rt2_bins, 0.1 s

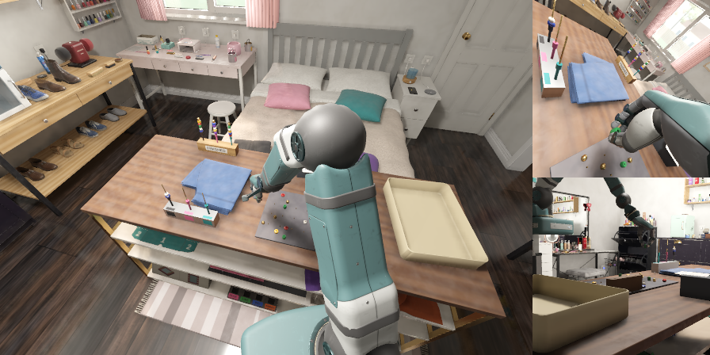R 561 115 986, 0 0 -100, 98 19 0, 5, tips 16 34 124, 24 55 125, 6 54 126. Base. Head -8 47. Camera -7 162 1677, 69 -10 -72, -14 -99 0

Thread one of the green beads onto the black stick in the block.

0 133 145 134 128 127 134 255 128 128 128 128 128 128 128 128 128 128 128 128 128 128
